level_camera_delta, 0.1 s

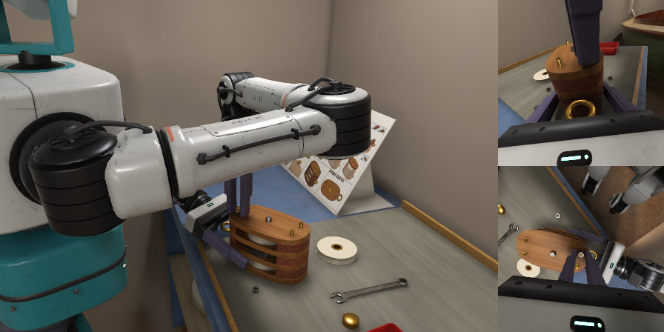R -19 418 783, 0 100 0, -87 0 49, 22. L 24 519 773, 76 31 -57, -60 0 -80, 98. Base. Camera 552, 0 38 93, 100 -1 0

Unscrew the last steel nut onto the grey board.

R500500500500557500499 L500500500500500500490
